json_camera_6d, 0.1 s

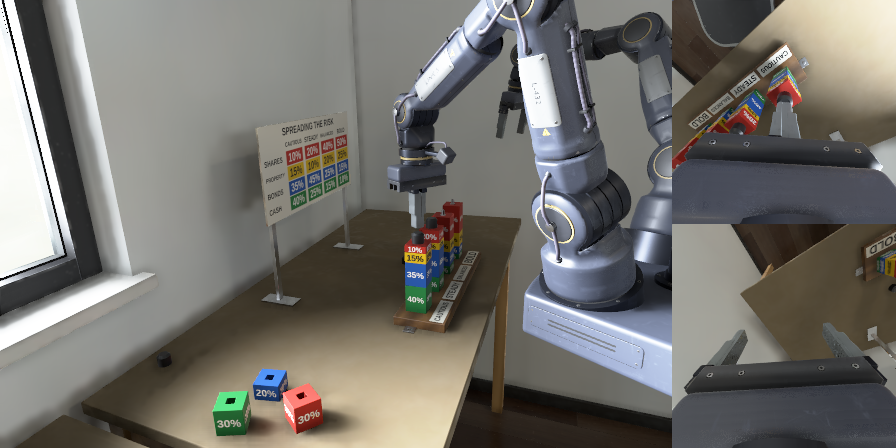R 537 -283 1414, -5 91 41, -76 24 -61, 110. L 168 -5 948, 7 96 29, -91 17 -37, 0. Base. Camera 493, -6 -96 -29
{"right": {"position": [0.537, -0.283, 1.414], "rotation": [0.650, 0.340, -0.679, -0.759, 0.237, -0.607], "gripper": 0.110}, "left": {"position": [0.168, -0.005, 0.948], "rotation": [0.406, 0.235, -0.883, -0.911, 0.175, -0.373], "gripper": 0.000}, "base": [0.000, 0.000, 0.000]}

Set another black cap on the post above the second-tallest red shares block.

{"right": {"position": [0.537, -0.283, 1.414], "rotation": [0.650, 0.340, -0.679, -0.758, 0.237, -0.607], "gripper": 0.110}, "left": {"position": [0.173, -0.019, 0.970], "rotation": [0.398, 0.236, -0.886, -0.915, 0.173, -0.365], "gripper": 0.040}, "base": [0.000, 0.000, 0.000]}
